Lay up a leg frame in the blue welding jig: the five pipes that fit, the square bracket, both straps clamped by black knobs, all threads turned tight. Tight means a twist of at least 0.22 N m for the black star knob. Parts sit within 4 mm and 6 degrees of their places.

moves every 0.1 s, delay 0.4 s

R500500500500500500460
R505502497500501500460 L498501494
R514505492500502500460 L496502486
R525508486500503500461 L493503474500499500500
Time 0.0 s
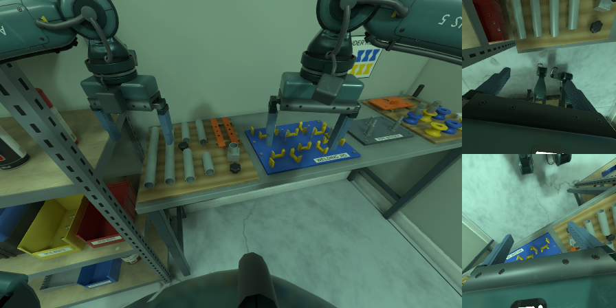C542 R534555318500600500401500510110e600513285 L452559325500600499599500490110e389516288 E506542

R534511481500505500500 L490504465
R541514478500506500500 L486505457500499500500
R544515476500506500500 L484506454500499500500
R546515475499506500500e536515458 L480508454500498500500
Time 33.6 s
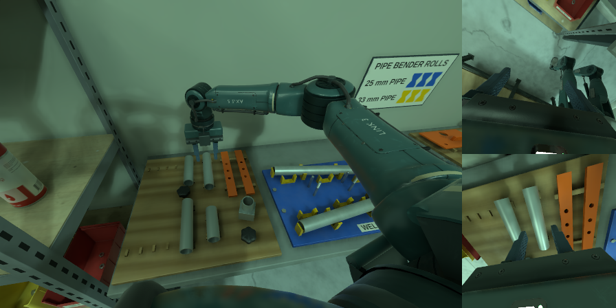C541 R479602364500600500599500517048e547538332 L387581223500600500588500548110e392550152 E476540

R499527500
R499525500
R500520500
R500512500
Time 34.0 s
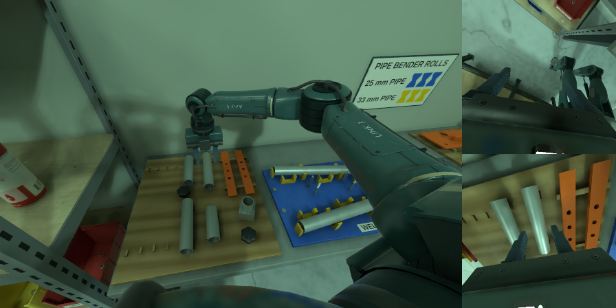C541 R478607364500600500599500517048e546540332 L387581223500600500588500548110e392550152 E476540

hold
hold
R500500500500501500476
hold
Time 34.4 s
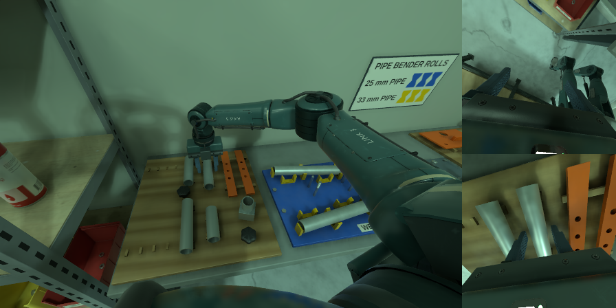C541 R478617364500600500599500517048e545545332 L387581223500600500588500548110e392550152 E476540

hold
hold
hold
hold
R500499500
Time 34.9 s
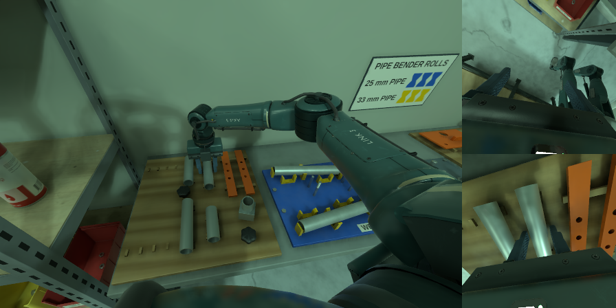C541 R478617364500600500599500516039e545545332 L387581223500600500588500548110e392550152 E476540

R500493500500500500490
R500485500
R500477500
R500474500
R500477500
R500482500
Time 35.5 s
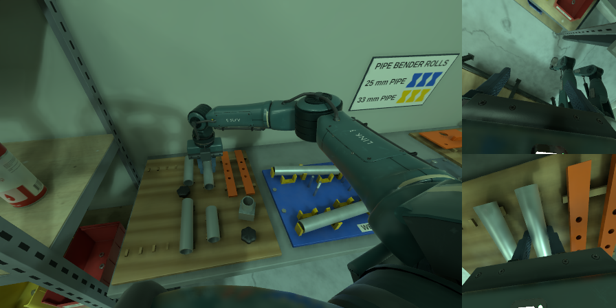C541 R478616363500600500599500516032e545545332 L387581223500600500588500548110e392550152 E476540

R500490500
hold
hold
hold
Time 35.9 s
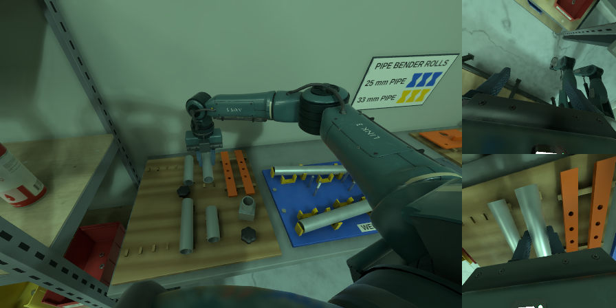C541 R478607364500600500599500516032e546541332 L387581223500600500588500548110e392550152 E476540

R504491498
R511482496
R521474492
R532475488
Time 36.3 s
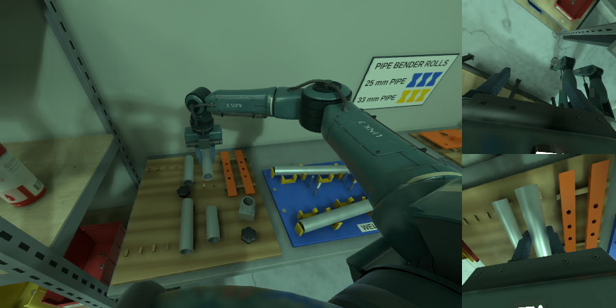C541 R478605364500600500599500516032e546540332 L387581223500600500588500548110e392550152 E476540

R541482484
R547492481
R549498480499499500500
R550499480
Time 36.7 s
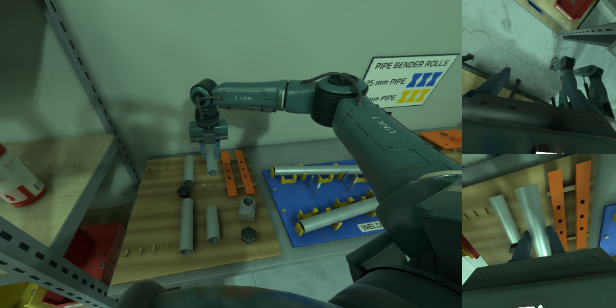C541 R484598361500600500599500516032e552537332 L387581223500600500588500548110e392550152 E476540

R551500480
R551500480
R550501481e546501474
R550501481e545502470
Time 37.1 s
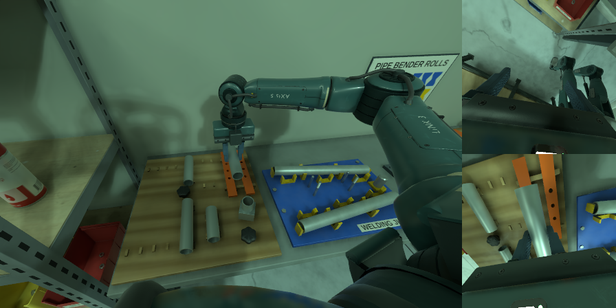C541 R503594354500600500599500517032e572534329 L387581223500600500588500548110e392550152 E476540

R550500480e542504467
R549500480e541506463
R545503482
R540506484
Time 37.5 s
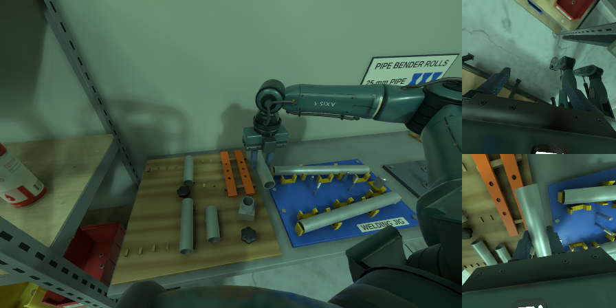C541 R524595346500600500599500517032e592535319 L386582223500600500588500548110e392550152 E476540

R530507489
R521507492
R510505496
hold
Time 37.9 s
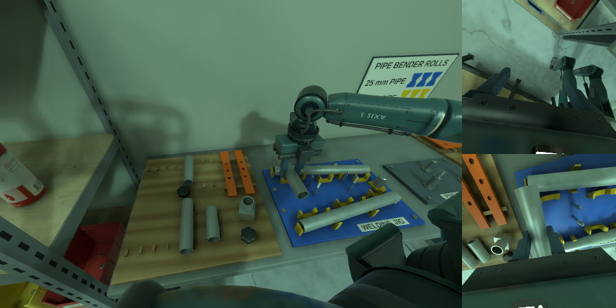C541 R544596338500600500599500517032e609537304 L386581223500600500588500548110e392550152 E476540

R500499500
hold
R500500500
R500508501
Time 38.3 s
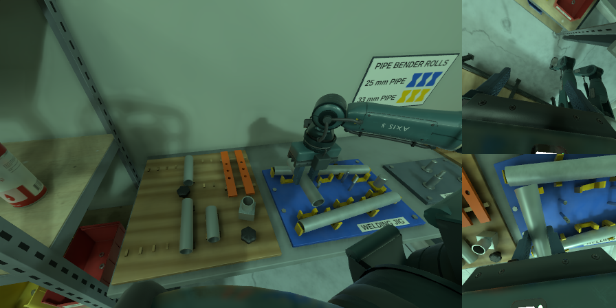C541 R552599335500600500599500517032e616540296 L386581223500600500588500548110e392550152 E476540

R500517502
R500524502500501499500
R500526501
R499523500
R500518499
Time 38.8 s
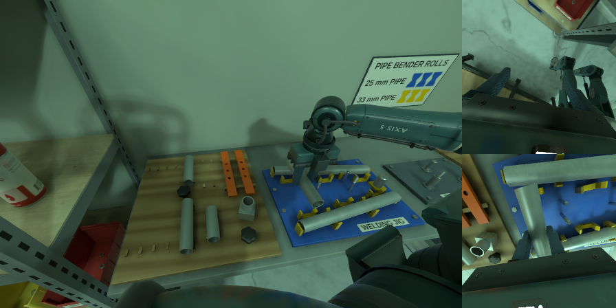C541 R552601336500600500599500517032e616540296 L387581223500600500588500548110e392550152 E476540

R500514500
R500511500
R500506500
hold
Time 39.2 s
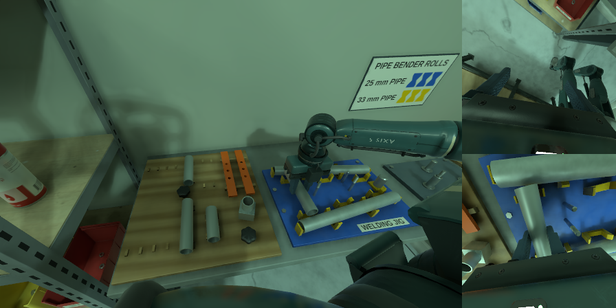C541 R552611336501600500599499516032e615541297 L387581223500600500588500548110e392550152 E476540

hold
hold
R500501500500500500511
hold
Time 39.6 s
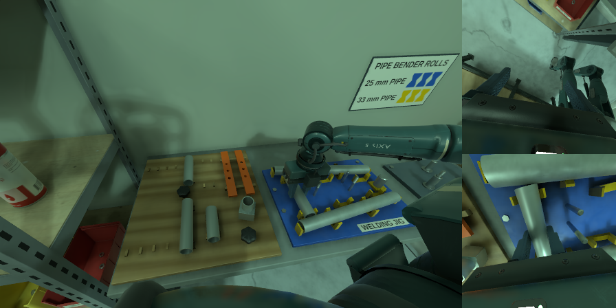C541 R552615336501600500599499516032e614542298 L387581223500600500588500548110e392550152 E476540

hold
hold
R500498499
R500489499
R499478500
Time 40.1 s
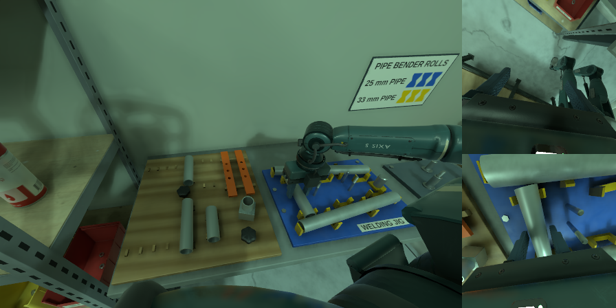C541 R552615336501600500599499516043e614542298 L387581223500600500588500548110e392550152 E476540

R495467502
R488461504500500500505
R474465508
R460475512e473488533
R452487515e463486540
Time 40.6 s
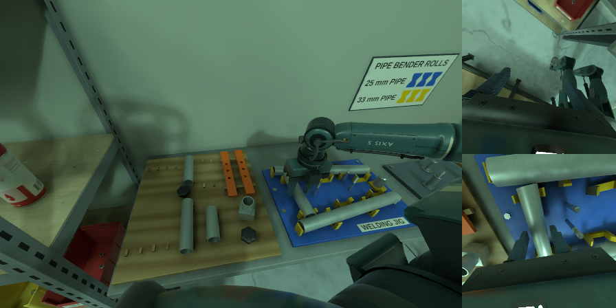C541 R552611336501600500599499516043e615541297 L386581223500600500588500548110e392550152 E476540

R449496516
R448500516
R447501516
R447500516500499501500
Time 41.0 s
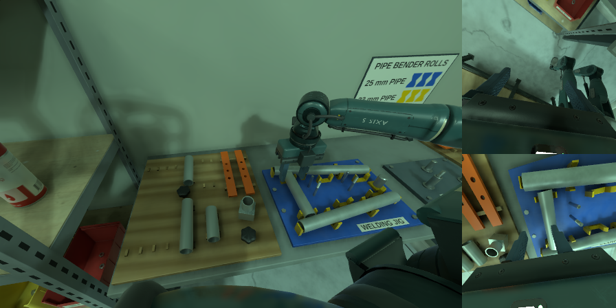C541 R542597339501600500599499516048e609538305 L386581223500600500588500548110e392550152 E476540

R448500516
R448500516
R448500516
R448500516
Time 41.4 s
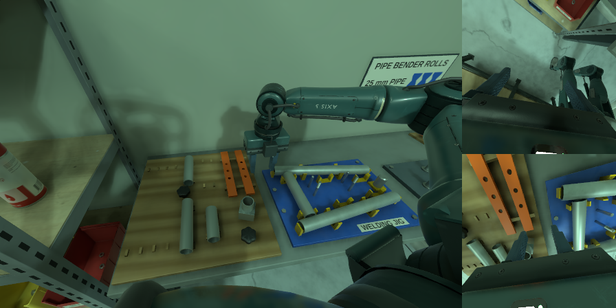C541 R520596345501600500599499516048e591535320 L387582223500600500588500548110e392550152 E476540

R448501516
R448502516
R449504516
R452508515
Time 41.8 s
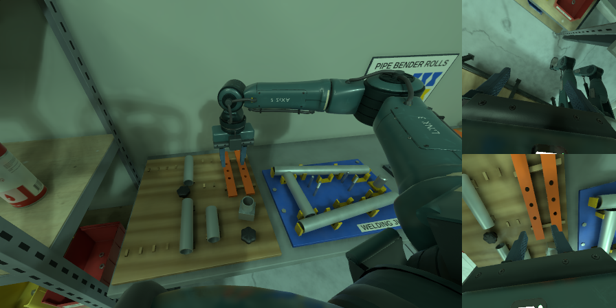C541 R498596352500600499599500517048e570535329 L387582223500600500588500548110e392550152 E476540

R458511513
R469511511
R479509508
R490506505
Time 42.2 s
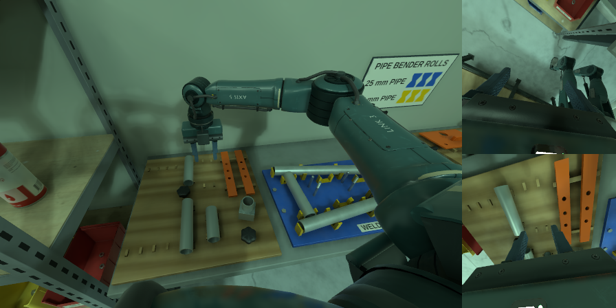C541 R476597358500600499599500517048e547536332 L387582223500600500588500548110e392550152 E476540

R497502502
hold
hold
R500509501501500500500
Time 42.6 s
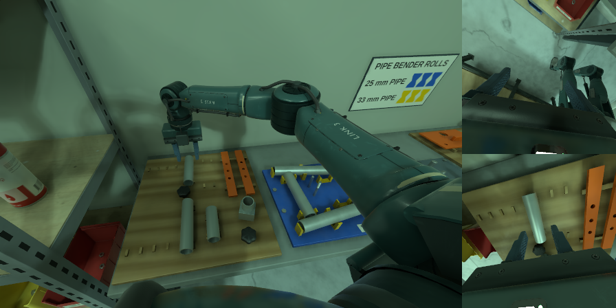C541 R462601362500600499599500517048e530540329 L387582223500600500588500548110e392550152 E476540

R499519501
R499527501
R499528501
R500525500
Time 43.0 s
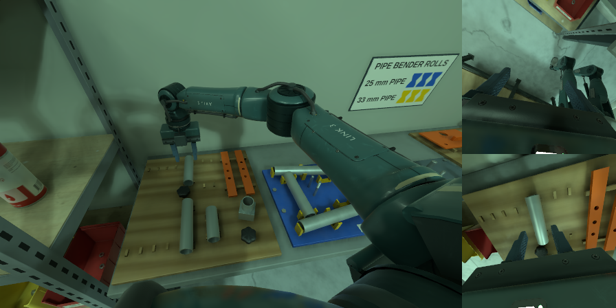C541 R461602363500600499599500517048e529540329 L387582223500600500588500548110e392550152 E476540

R500520500
R500512500
hold
hold
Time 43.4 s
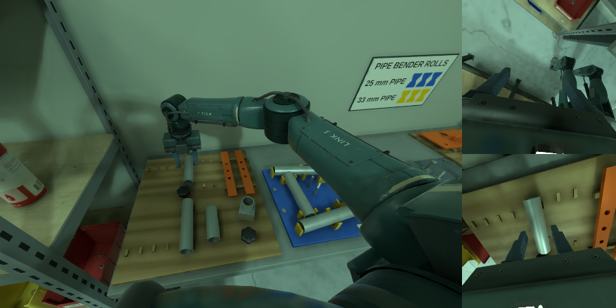C541 R461611363500600500599500517048e527545328 L387582223500600500588500548110e392550152 E476540

R500500500500500500476
hold
hold
hold
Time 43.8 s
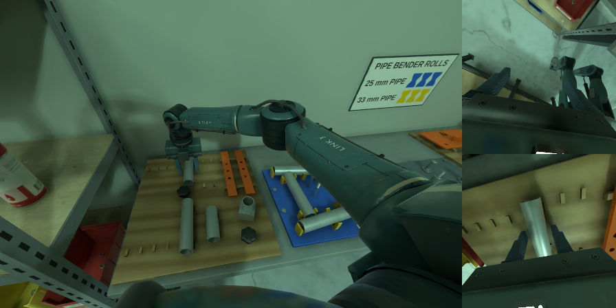C541 R461617363500600500599500517048e526548328 L387582223500600500588500548110e392550152 E476540

hold
hold
R500499500
R500493500
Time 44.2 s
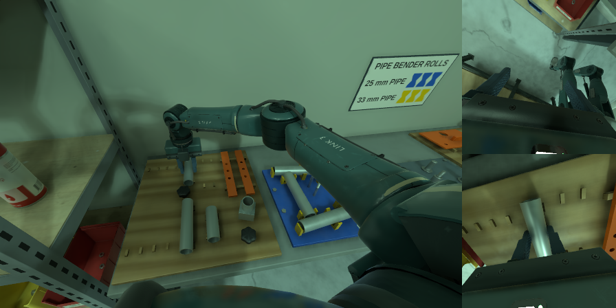C541 R461617363500600500599500517032e526548328 L387582223500600500588500548110e392550152 E476540

R500485500
R500477500
R500474500
R500477500
R500483500
R500491500
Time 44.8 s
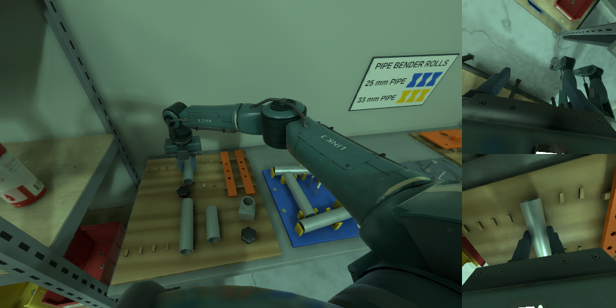C541 R461614363500600500599500517032e527547328 L387582223500600500588500548110e392550152 E476540

hold
hold
hold
R507491499
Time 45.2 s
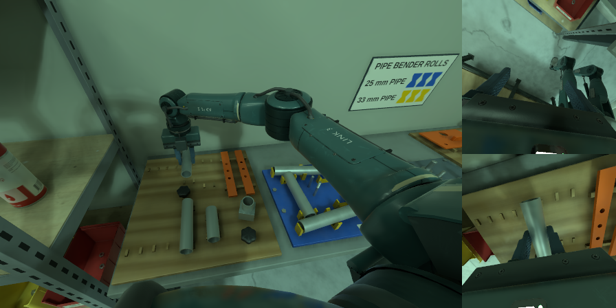C541 R461606363500600500599500517032e528542329 L387582223500600500588500548110e392550152 E476540

R516482497e521486505
R529475495e537481507
R540477492500500500500
R549483491
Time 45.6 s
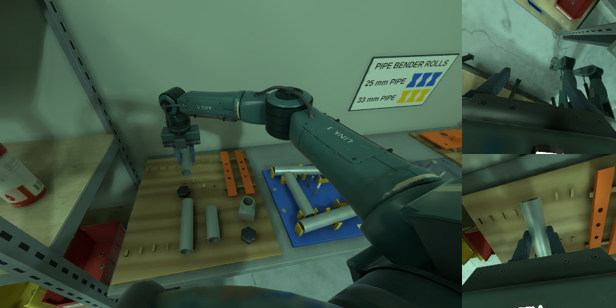C541 R461605363500600500599500517032e528542329 L387582223500600500588500548110e392550152 E476540

R554492490
R557497489
R558500488
R557500489
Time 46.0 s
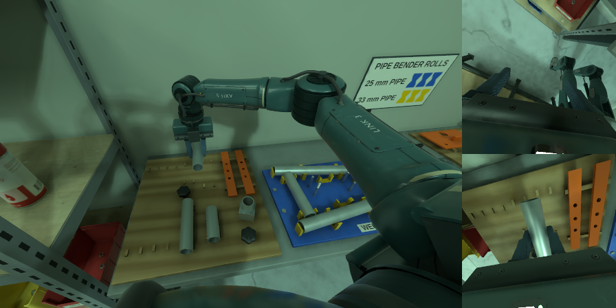C541 R474596361500600501599500517032e541536331 L387582223500600500588500548110e392550152 E476540

R557500489
R557500489
R557500489
R556500490
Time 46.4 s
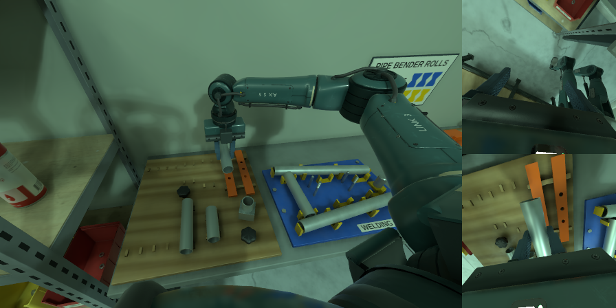C541 R497595356499600501599500517032e566534330 L386582223500600500588500548110e392550152 E476540

R556500490
R556500489
R557500489
R556500489
